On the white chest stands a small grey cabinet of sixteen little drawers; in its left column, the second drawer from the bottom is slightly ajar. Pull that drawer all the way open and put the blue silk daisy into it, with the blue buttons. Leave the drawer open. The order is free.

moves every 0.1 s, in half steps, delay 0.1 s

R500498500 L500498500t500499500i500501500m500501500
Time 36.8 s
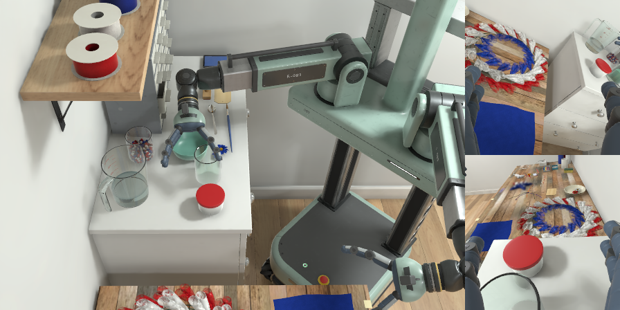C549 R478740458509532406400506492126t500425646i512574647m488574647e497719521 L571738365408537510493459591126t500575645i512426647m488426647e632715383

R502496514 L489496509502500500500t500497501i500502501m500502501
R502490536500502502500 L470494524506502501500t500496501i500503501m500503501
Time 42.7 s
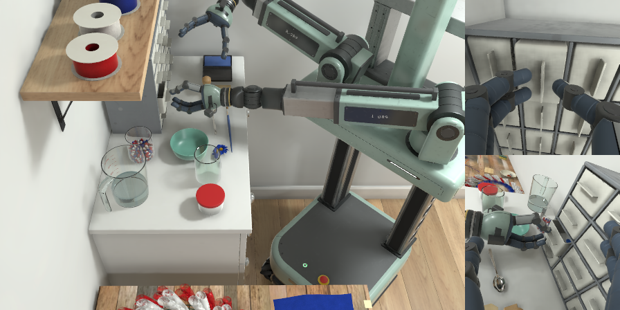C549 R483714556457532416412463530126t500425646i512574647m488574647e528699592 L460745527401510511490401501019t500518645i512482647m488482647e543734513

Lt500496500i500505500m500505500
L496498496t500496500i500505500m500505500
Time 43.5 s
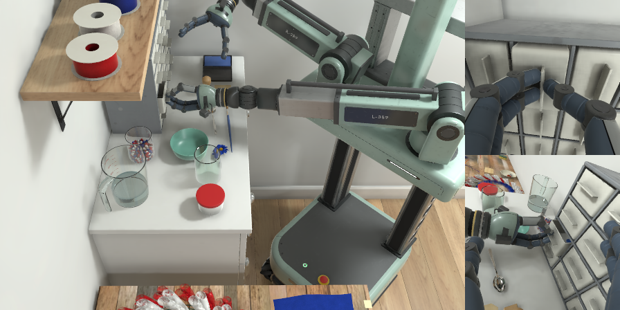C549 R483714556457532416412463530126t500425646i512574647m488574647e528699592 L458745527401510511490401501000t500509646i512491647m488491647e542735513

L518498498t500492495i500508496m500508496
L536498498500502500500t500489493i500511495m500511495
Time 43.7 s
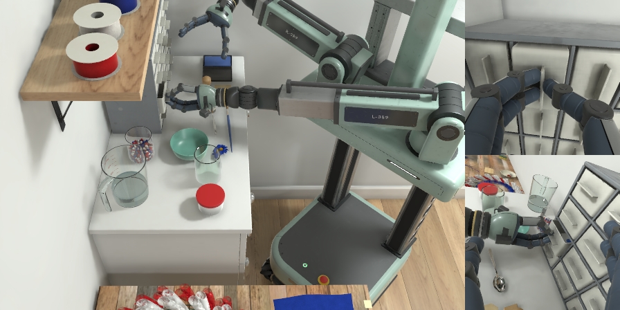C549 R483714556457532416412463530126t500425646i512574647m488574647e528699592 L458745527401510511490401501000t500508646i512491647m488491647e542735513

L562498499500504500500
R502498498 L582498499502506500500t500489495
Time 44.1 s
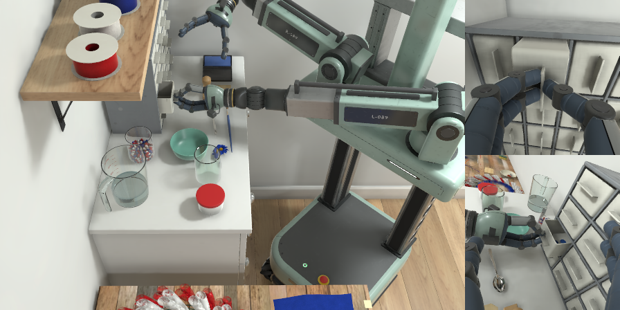C549 R483714556457532416412463530126t500425646i512574647m488574647e528699592 L470745527402510514490401501000t500508645i512492646m488492646e554734511

L586496498500506498500
L574496498
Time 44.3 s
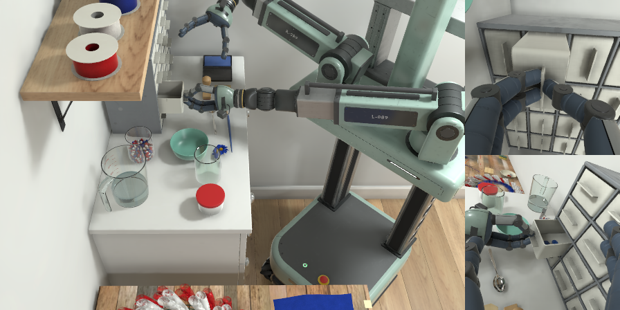C549 R483714556457532416412463530126t500425646i512574647m488574647e528699592 L476745527402511515489401502000t500507645i512492646m488492646e561734510

L554498498
L536498498
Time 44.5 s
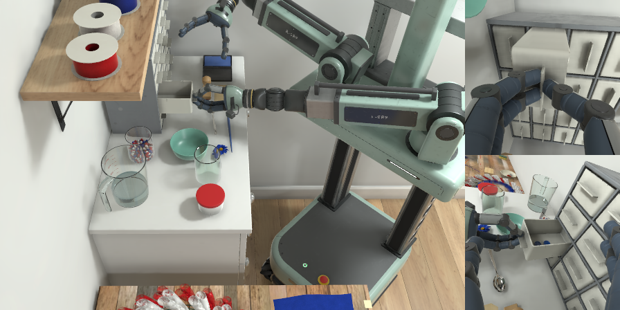C549 R483714556457532416412463530126t500425646i512574647m488574647e528699592 L482745527402511516489401502000t500507645i512492646m488492646e566733509

hold
hold
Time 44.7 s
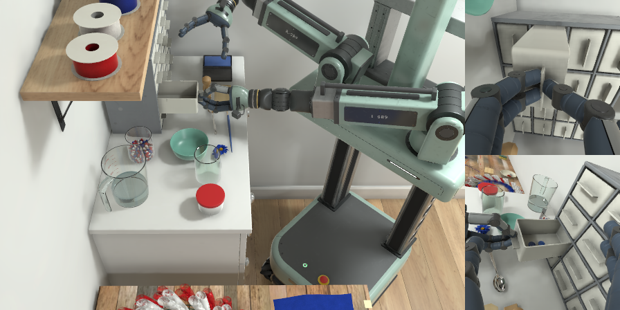C549 R483714556457532416412463530126t500425646i512574647m488574647e528699592 L484745527402511516489401502000t500508645i512492646m488492647e568733509

L506498497
hold
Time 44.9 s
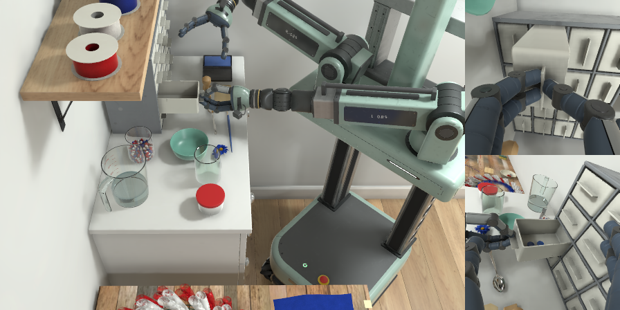C549 R483714556457532416412463530126t500425646i512574647m488574647e528699592 L484745527402511516489401502000t500508645i512492646m488492647e568733509

hold
L508498497t500491496i500507497m500507497
L510498499t500497499i500502499m500503499
L518498498500502500500t500501500i500499500m500499500
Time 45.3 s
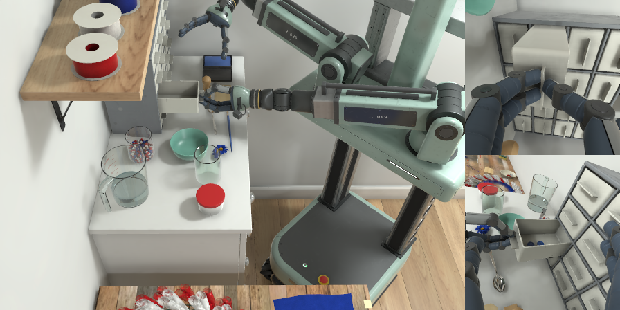C549 R483714556457532416412463530126t500425646i512574647m488574647e529699592 L485745527402511516489401502000t500508645i512492647m488492647e568733509

L526498497500504500500t500503500i500497500m500497500
L534498494496510496500t500505500i500495500m500495500
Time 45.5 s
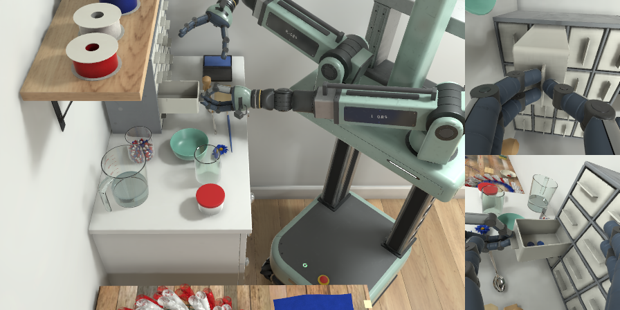C549 R483714556457532416412463530126t500425646i512574647m488574647e529699592 L487745527402511517489401502002t500510645i512490647m488491647e570733508

L535498492489514495500t500515500i500486500m500486500
L529500487479518494500
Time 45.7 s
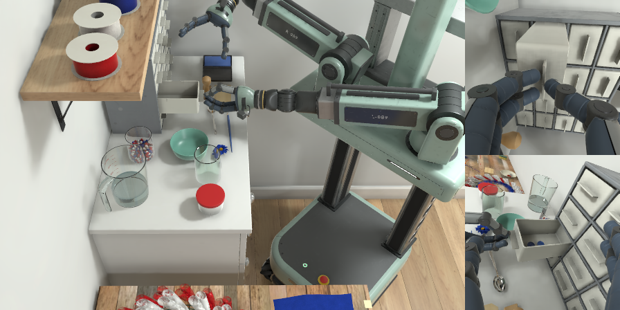C549 R483714556457532416412463530126t500425646i512574647m488574647e528699592 L489745527403513520488401504011t500514646i512486647m488486647e572732507

L520504482469520495500t500504500i500496500m500496500
L510506479465520494500t500507500i500493500m500493500
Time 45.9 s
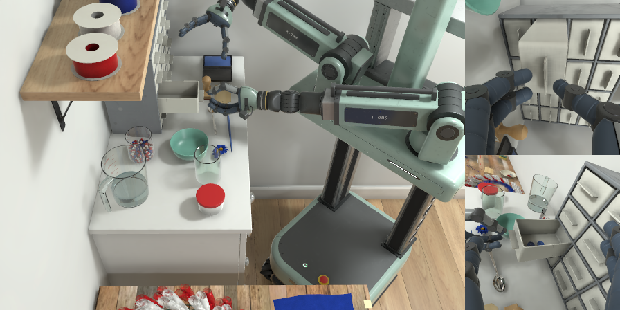C549 R483714556457532416412463530126t500425646i512574647m488574647e528699592 L492746525405517525487402515024t500521645i512480647m488480647e573731504

L505508477463518494500m500494500
L503508477461516492500t500509500i500491500m500491500
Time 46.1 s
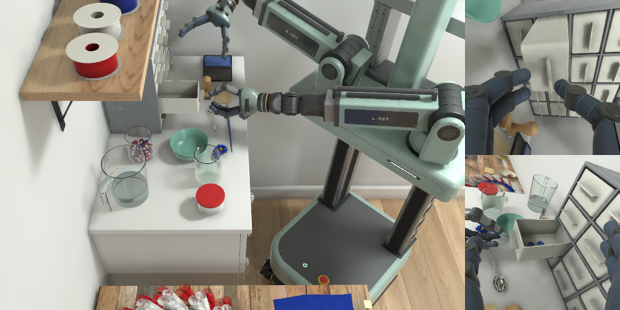C549 R483714556457532416412463530126t500425646i512574647m488574647e528699592 L492746524406521529487404526033t500526646i512475647m488476647e573730501

L505510475457514491500
L507512471455514491500t500506500i500493500m500493500
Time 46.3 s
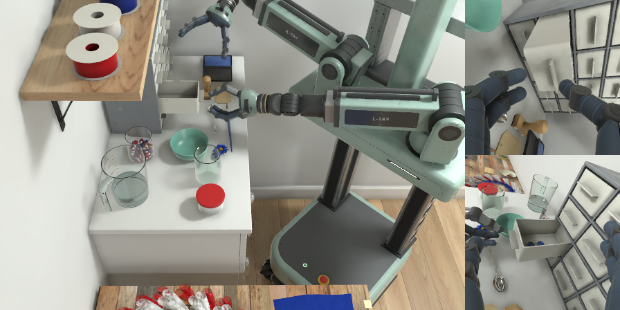C549 R483714556457532416412463530126t500425646i512574647m488574647e528699592 L492747523408525529486407535040t500529646i512472647m488472647e573728499

L507512469453514491500i500496500
L506512467452512489500t500506500i500494500m500494500
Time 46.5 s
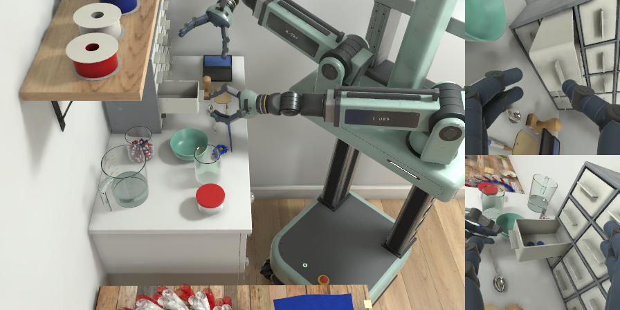C549 R483714556457532416412463530126t500425646i512574647m488574647e528699592 L493749520410533529485415550047t500532646i512469647m488468647e572726497

L507512469452510489500
L508512467452508489500t500506500i500494500m500494500
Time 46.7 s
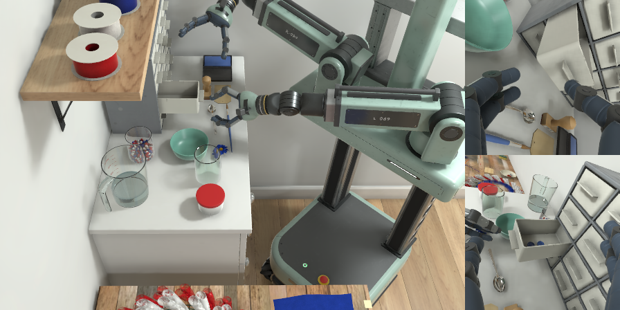C549 R483714556457532416412463530126t500425646i512574647m488574647e528699592 L494750517412539527484423562053t500536646i512466647m488466647e572724496

L508512465450508490500
L508512465450508490500t500505500i500495500m500495500
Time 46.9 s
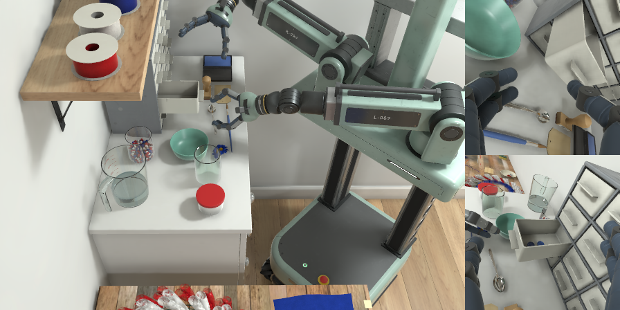C549 R483714556457532416412463530126t500425646i512574647m488574647e528699592 L494751515414545523484433572058t500538646i512463647m488463647e572722496

L508512465450506490500
L510512465452506489500
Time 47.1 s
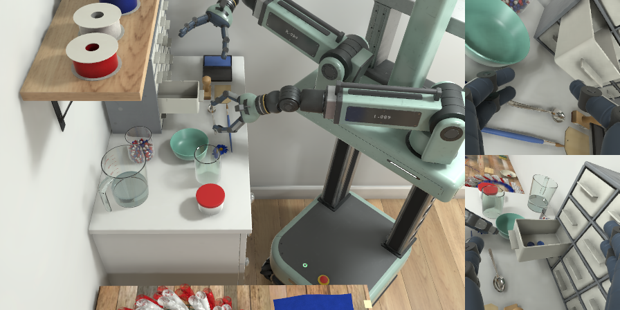C549 R483714556457532416412463530126t500425646i512574647m488574647e528699592 L495752513415549519484441579062t500540646i512461647m488461647e571721496

L510512465452504487500
L510510463450504488500
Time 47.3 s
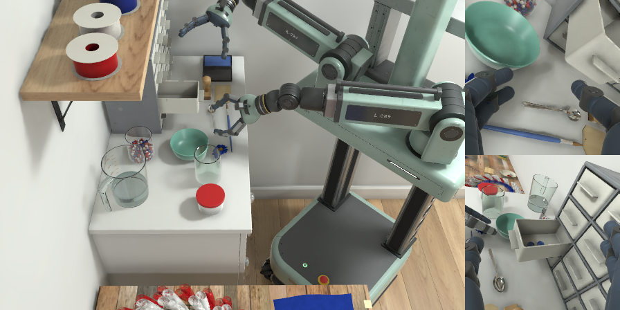C549 R483714556457532416412463530126t500425646i512574647m488574647e528699592 L496754509418555512483456588063t500541646i512460647m488460647e571719496

L510510463450504488500
L512510464450504488500
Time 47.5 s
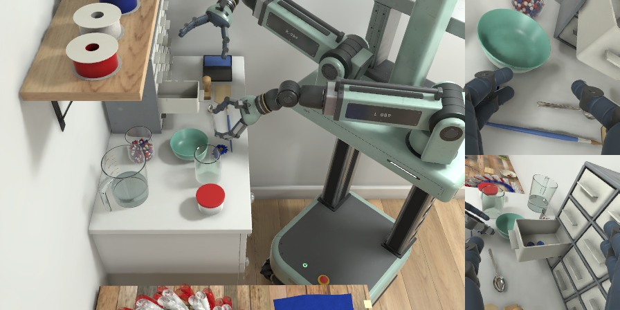C549 R483714556457532416412463530126t500425646i512574647m488574647e528699592 L496755507419559506483467593064t500541646i512460647m488460647e570718497

L512510464450504488500
L514508466452502487500
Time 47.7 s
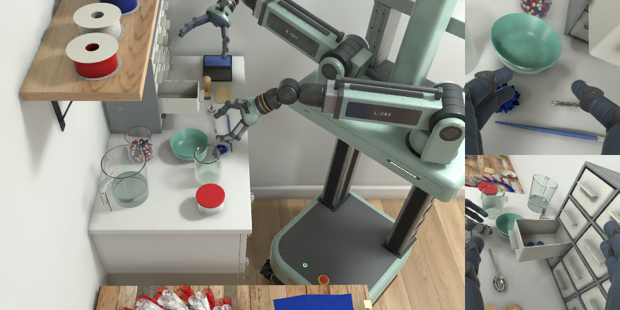C549 R483714556457532416412463530126t500425646i512574647m488574647e528699592 L498756504421562499483481597064t500541646i512460647m488460647e570718499

L514508466452502489500
L513506470456502489500
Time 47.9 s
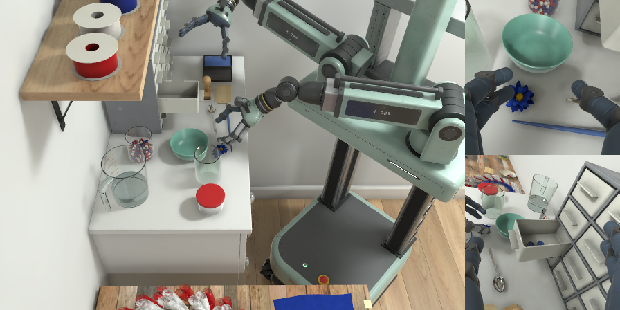C549 R483714556457532416412463530126t500425646i512574647m488574647e528699592 L499757500424564489484498599064t500541646i512460647m488460647e570717500

L511504475463502490500
L508502481473500493500
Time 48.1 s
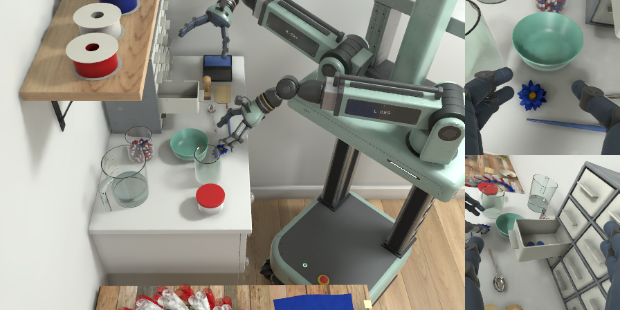C549 R483714556457532416412463530126t500425646i512574647m488574647e528699592 L500757499425564484484506599064t500541646i512460647m488460647e570718502

hold
hold
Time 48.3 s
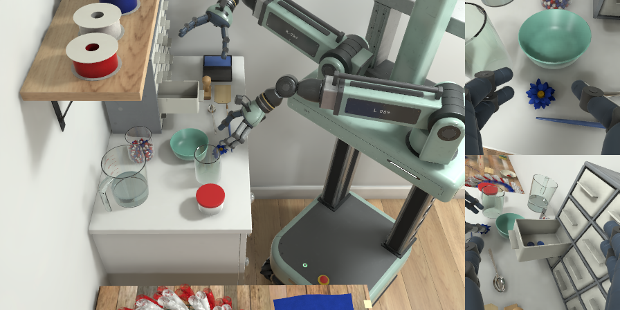C549 R483714556457532416412463530126t500425646i512574647m488574647e528699592 L500757497426564480484513598064t500541646i512460647m488460647e570718503

hold
hold
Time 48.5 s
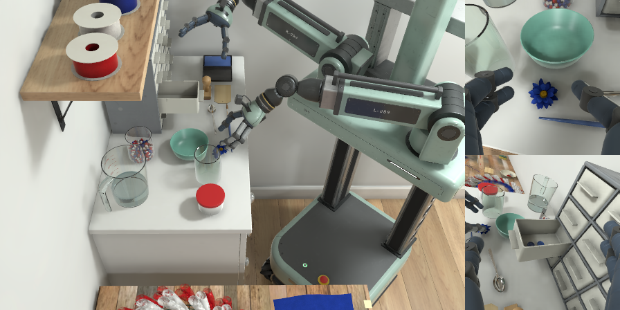C549 R483714556457532416412463530126t500425646i512574647m488574647e528699592 L500757497426564479484513598064t500541646i512460647m488460647e569718503

hold
hold
hold
L502500500
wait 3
L498510496500496500500
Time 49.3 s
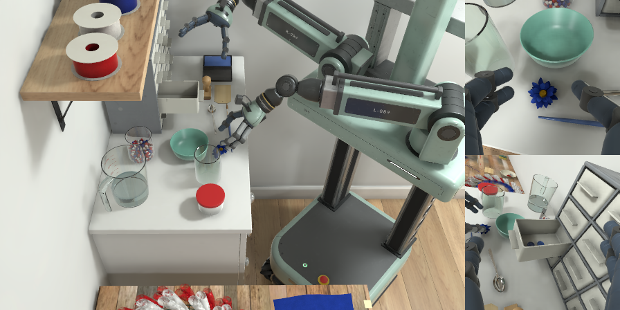C549 R483714556457532416412463530126t500425646i512574647m488574647e528699592 L500758497426564479484513598064t500541646i512460647m488460647e570718503

L496524496500490500500
L491538495500484500500
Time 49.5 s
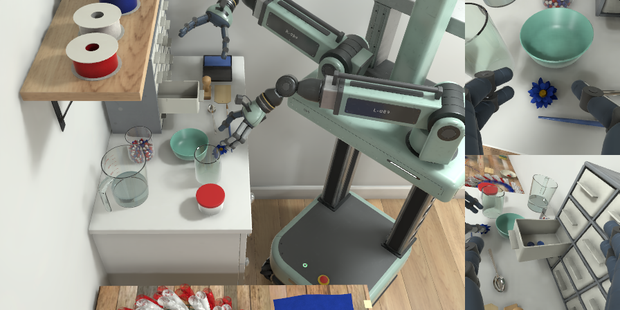C549 R483714556457532416412463530126t500425646i512574647m488574647e528699592 L500758497426564479483513598064t500541646i512460647m488460647e569719504

L491548495500482500500
L489546493500484500500
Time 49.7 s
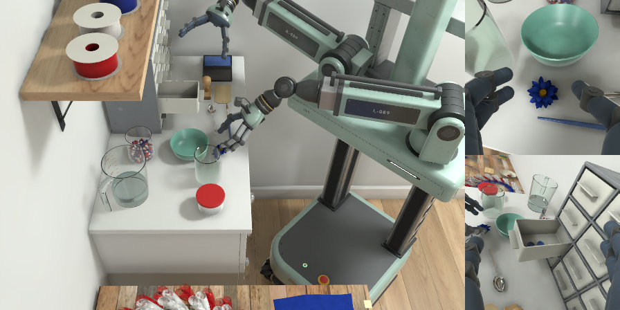C549 R483714556457532416412463530126t500425646i512574647m488574647e528699592 L500762497427564475479513597064t500541646i512460647m488460647e567722505

L491544493500488500500t500494500i500506500m500506500
L493534495t500488500i500512500m500512500
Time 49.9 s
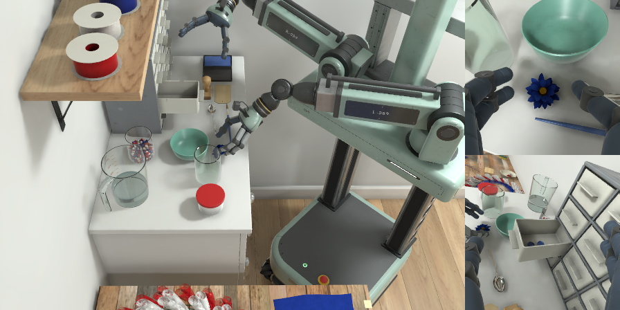C549 R483714556457532416412463530126t500425646i512574647m488574647e528699592 L498767496429564471474513596062t500540646i512461647m488461647e566725506

L496526496t500488500i500512500m500512500
Lt500498500i500502500m500502500
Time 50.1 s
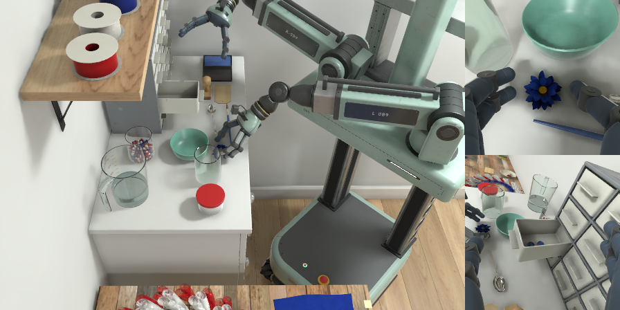C549 R483714556457532416412463530126t500425646i512574647m488574647e528699592 L498769496429564471472513595049t500534646i512467647m488467647e565727507

Lt500496499i500503499m500503499
hold
